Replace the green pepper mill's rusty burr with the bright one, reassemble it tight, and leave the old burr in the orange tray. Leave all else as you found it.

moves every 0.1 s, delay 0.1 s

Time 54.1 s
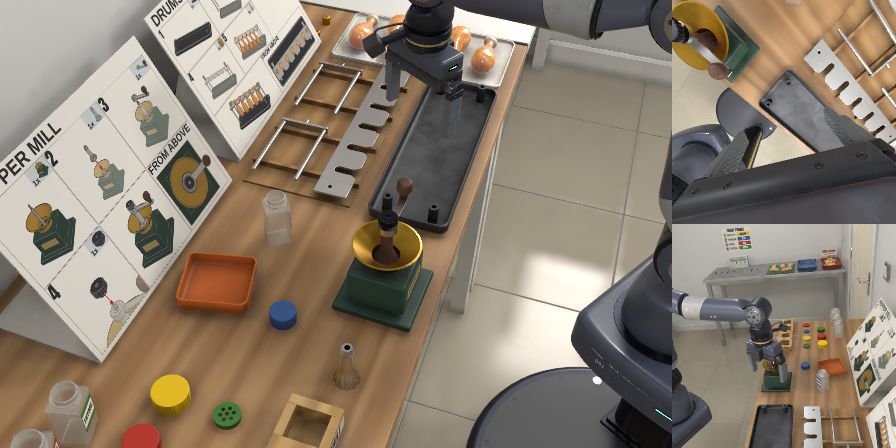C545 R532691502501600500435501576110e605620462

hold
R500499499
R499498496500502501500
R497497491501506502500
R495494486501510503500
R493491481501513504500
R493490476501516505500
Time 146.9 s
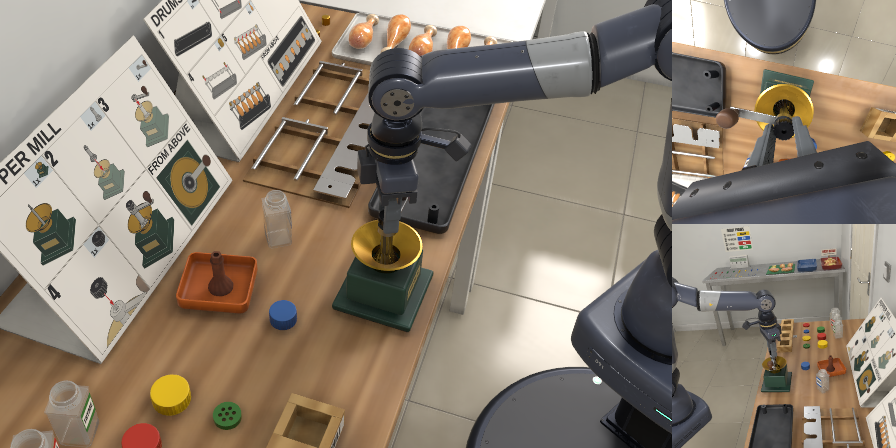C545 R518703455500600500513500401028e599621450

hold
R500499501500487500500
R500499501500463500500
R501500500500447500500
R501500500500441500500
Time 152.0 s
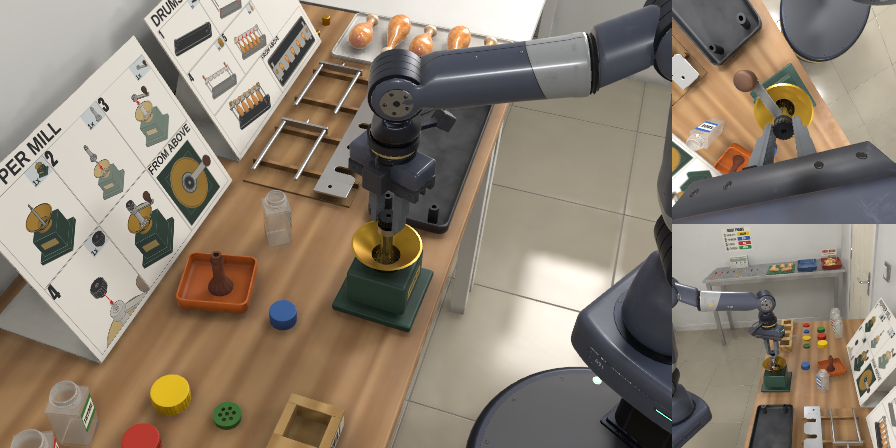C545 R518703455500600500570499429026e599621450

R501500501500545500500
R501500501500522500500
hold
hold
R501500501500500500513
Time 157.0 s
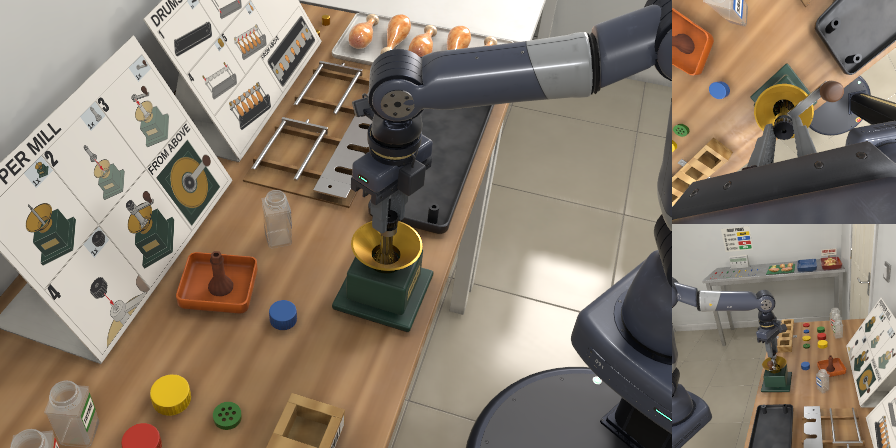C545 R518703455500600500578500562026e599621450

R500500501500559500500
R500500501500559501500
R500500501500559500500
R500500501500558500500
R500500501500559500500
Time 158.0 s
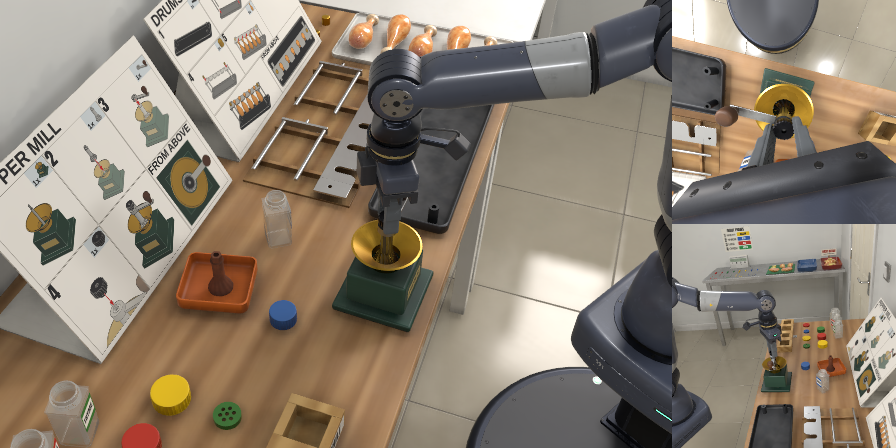C545 R518703455500600500515500401026e599621450

hold
R500500501500500500513
R500499501
hold
hold
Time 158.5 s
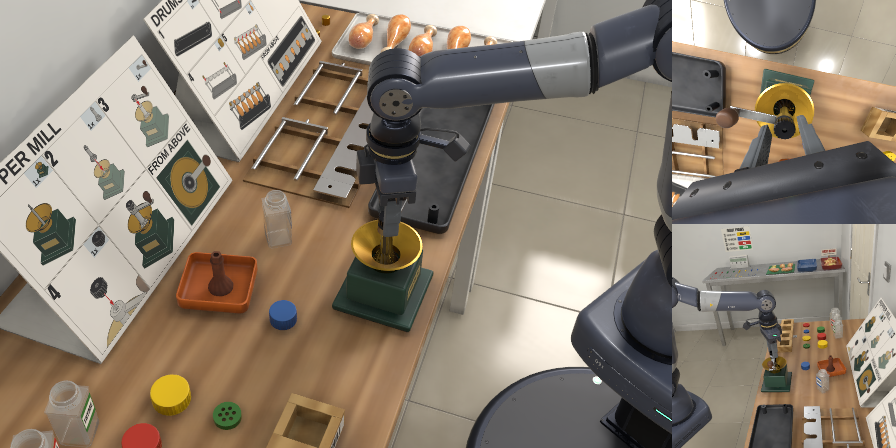C545 R518703456500600500513500401039e599621450

R501500500500496500500
R501500500500476500500
R501499500500455500500
R500499500500446501500
R500500500500444501500
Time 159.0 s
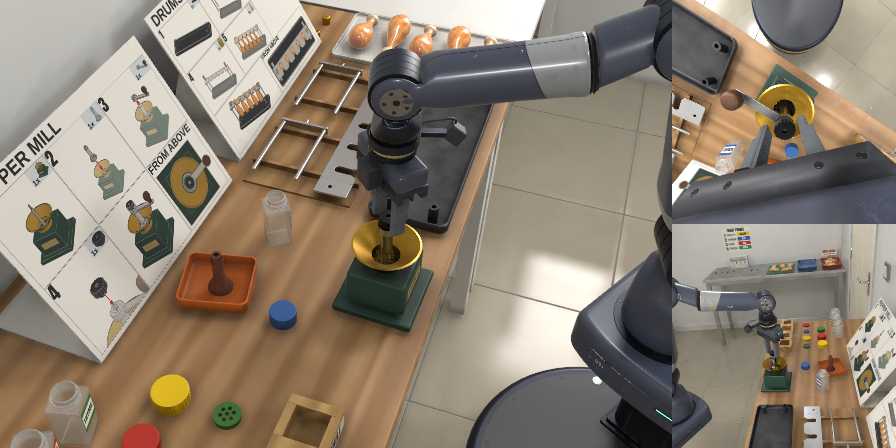C545 R518703456500600500556500417039e599621450

R501500500500443500500
R501499500501442500500
R500499500500443500500
R500500500500444500500
R500500500500444500500
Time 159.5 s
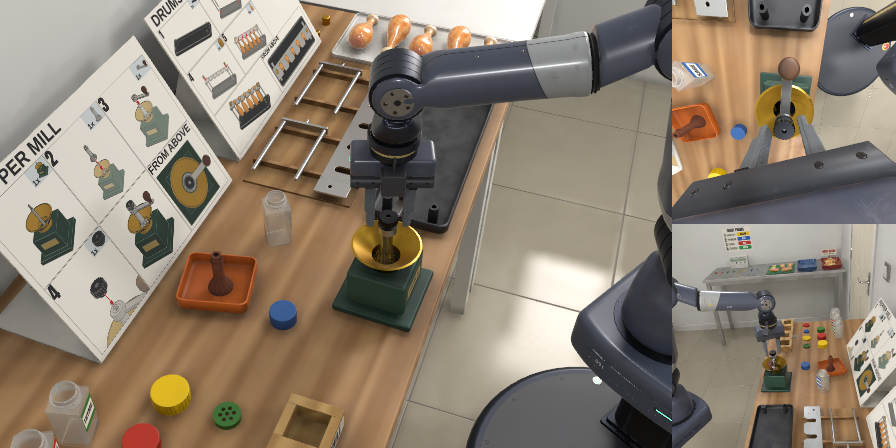C545 R518703456500600500599500511039e600621450

R501500500500444500500
R501500500500443500500
R501499500501443500500
R500499500501443500500
R500500500500444500500
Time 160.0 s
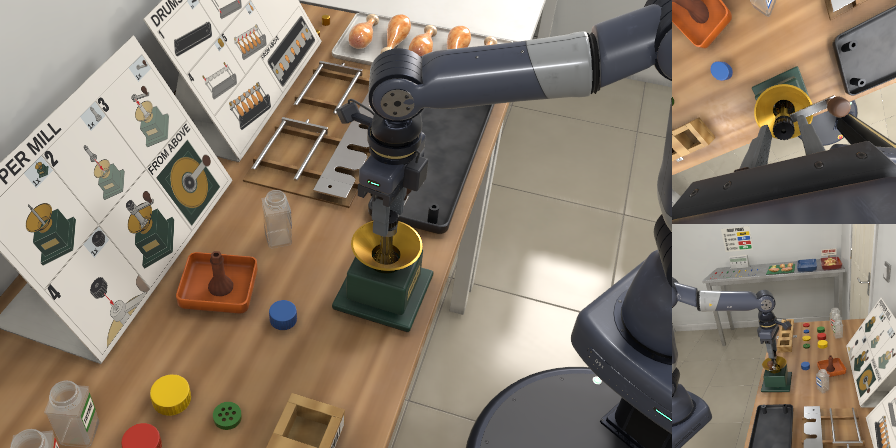C545 R518703456500600500538500593039e600621450

R500500500500444500500
R501500500500444500500
R501500500500444500500
R500499500500444500500
R500499500501443500500
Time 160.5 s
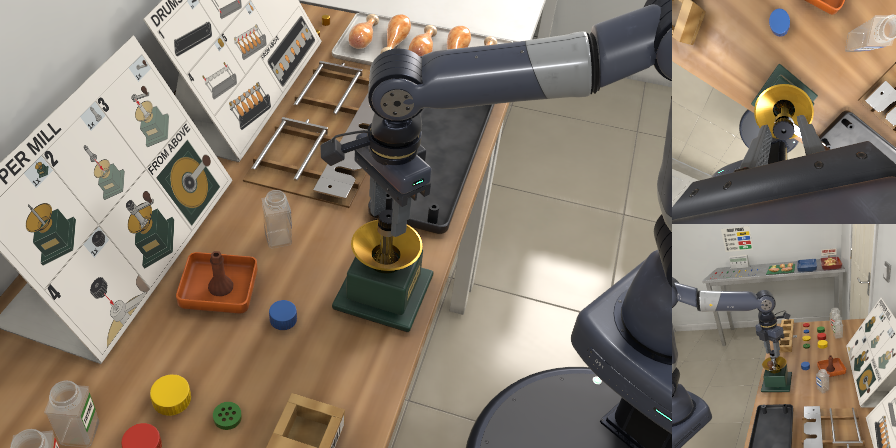C545 R518703455500600500436501577039e599621450

R500500500501443500500
R501500500500443500500
R501500500500444500500
R500499500500444500500
R500499500500447500461
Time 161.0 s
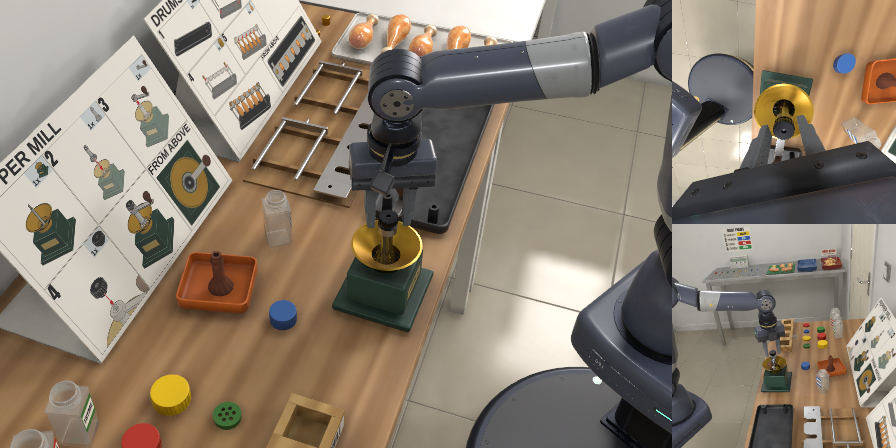C545 R518703455500600500402500481039e599621450

R500500500500467500500
hold
R500500500500499501500
R500500500500504501500
R500500500500524500500
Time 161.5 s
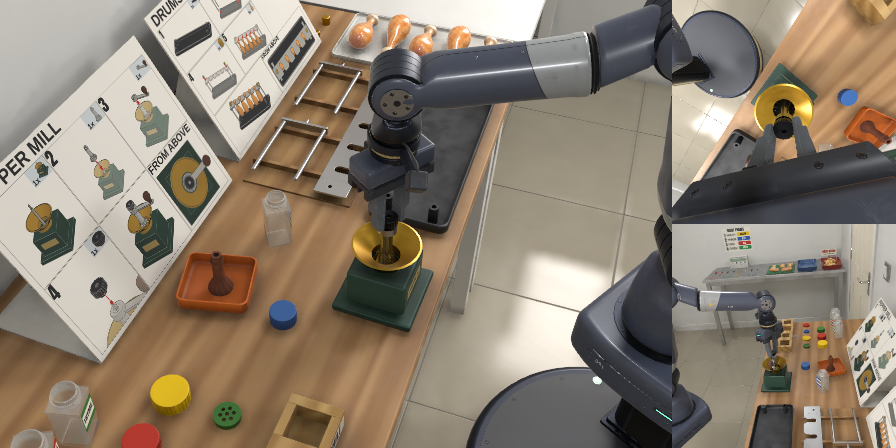C545 R518703456500600500417500445026e599621450

R500500500500545500500
R500500500500555500500
R500500500500556500500
R500500500500556500500
R500500500500556501500
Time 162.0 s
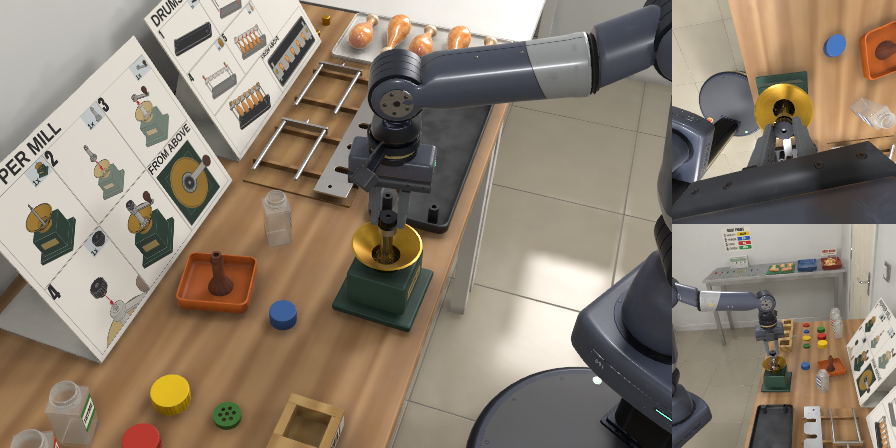C545 R518703456501600500404500529026e599621450

R500500500500556501500
R500500500499556500500
R500500500499557500500
R500500500500557500500
R500500500500556500500
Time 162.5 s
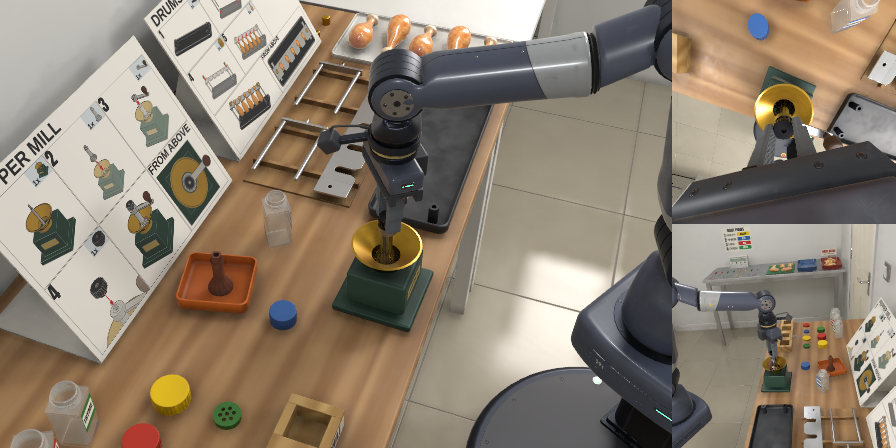C545 R518703455501600500480500598026e599621450

R500500500500557501500
R500500500500557501500
R500500501500556500500
R500500501500557500500
R500500501500557501500
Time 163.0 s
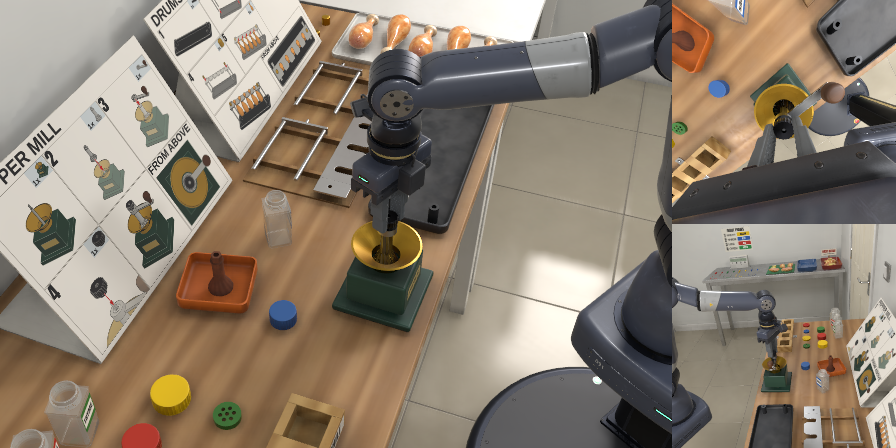C545 R518703455501600500576499564026e599621450

R500500501500557501500
R500500501500557500500
R500500501500557500500
R500500501500552501500
R500500501500533501500
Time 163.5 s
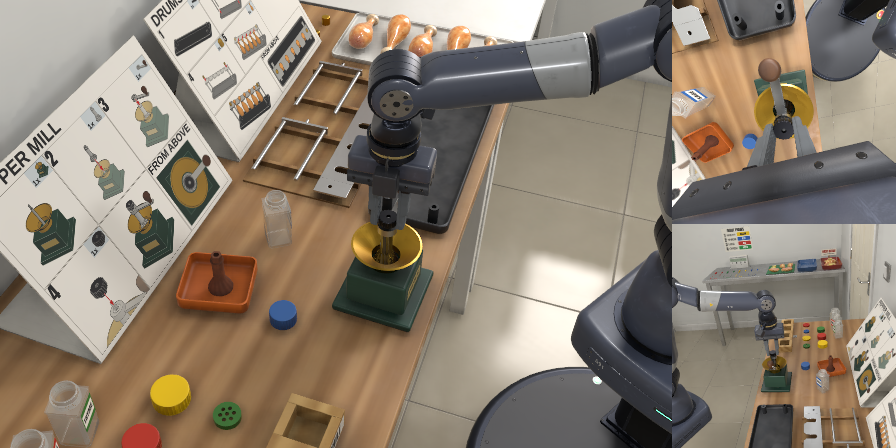C545 R518703455501600500593499464026e599621450

hold
hold
hold
R500500501500517500500
R500500501500532500500
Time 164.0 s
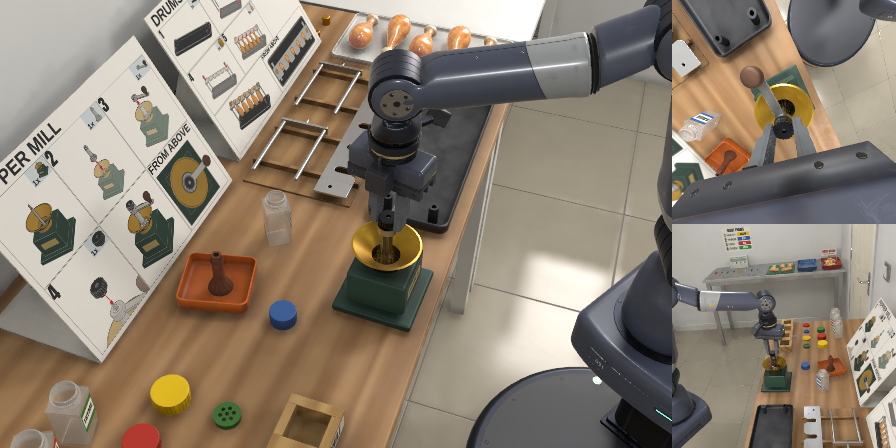C545 R518703455500600500583500444026e599621450

R500500501500535500500
R500500501500532500500
R500500500500529501500
R500500500500527501500
R500500501500523500500
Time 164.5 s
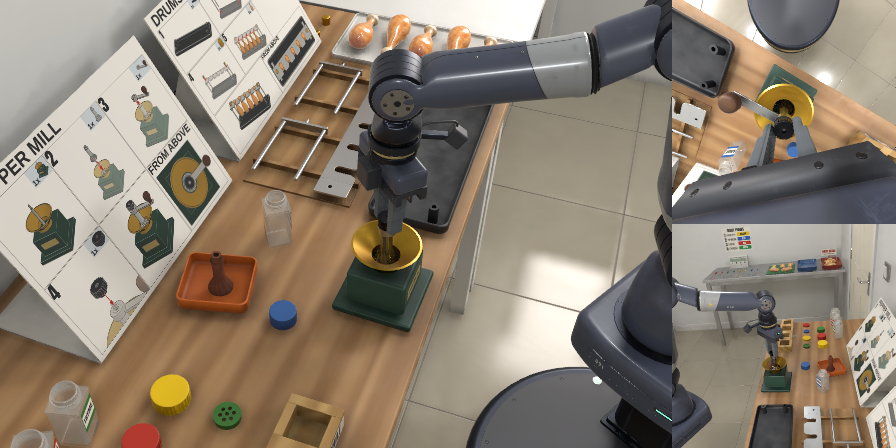C545 R518703455500600500539500408027e599621450

R500500501500519500500
R500500501500511500500
hold
hold
R500500500500501500518
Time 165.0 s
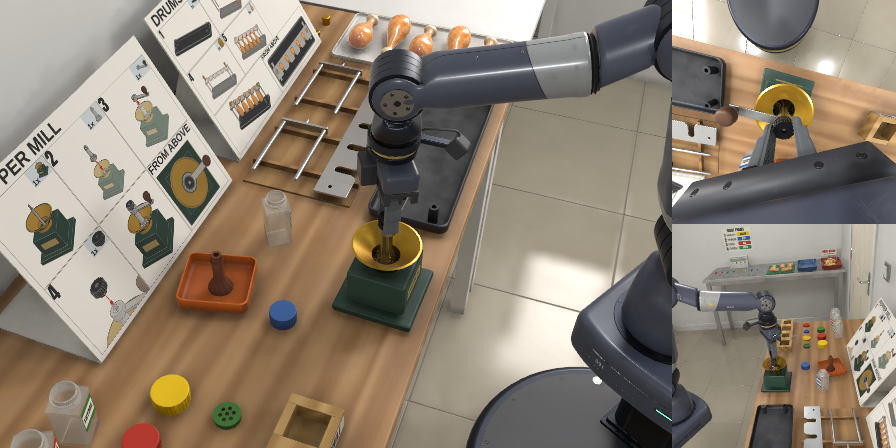C545 R518703455500600500518500402026e599621450

hold
hold
hold
R501498500
R501492500
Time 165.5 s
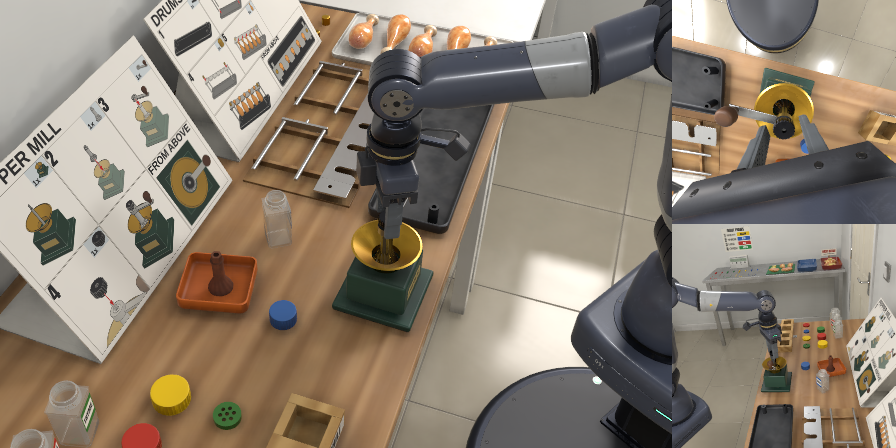C545 R518703455500600500517500402044e599621450

R501484500500499500500
R501476500501493502500
R503471500501485504540
R506473500502475506540
R509477500503467507540
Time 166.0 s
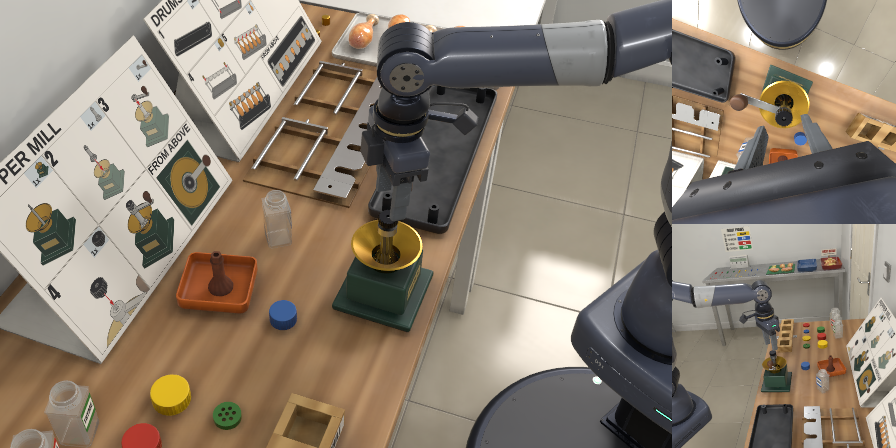C545 R519692455496600500533502406054e604620450

R512480499504465508500
R513481499505465508500
R515482499506465508500
R515483499507466508500
R516484499508466507500
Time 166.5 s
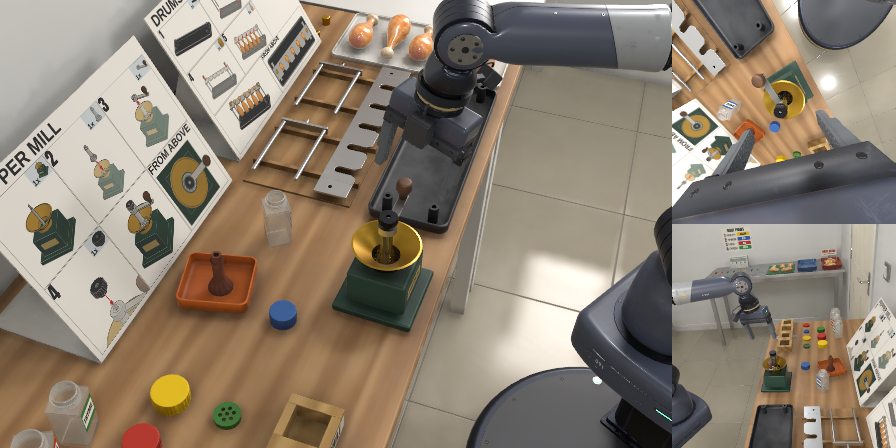C545 R526681455480598501583518447089e620616449

R517485499509467507500
R515486499507476505500
R512487500505486503500
R506493500
R502497500500498500500
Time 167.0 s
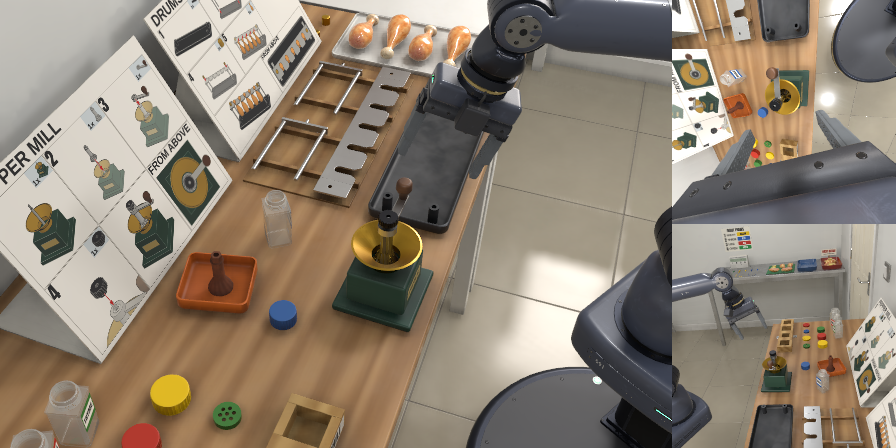C545 R533674455469595502595531491089e635616448

hold
hold
hold
hold
hold
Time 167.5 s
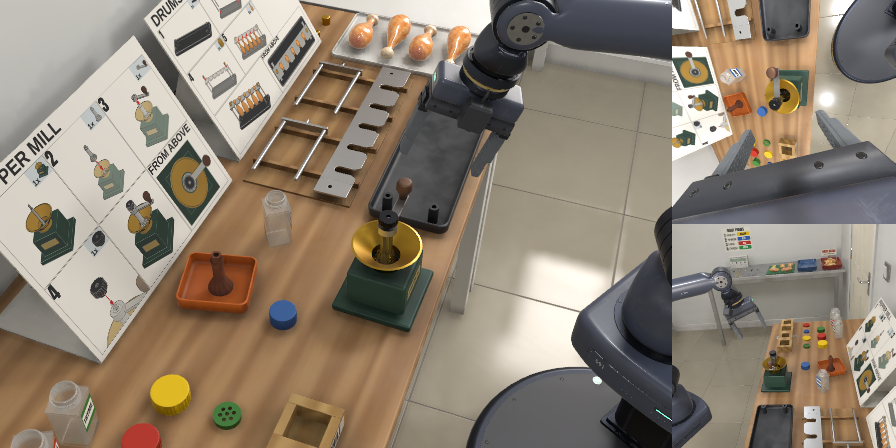C545 R533674455469595502595531491089e636616448

hold
hold
hold
hold
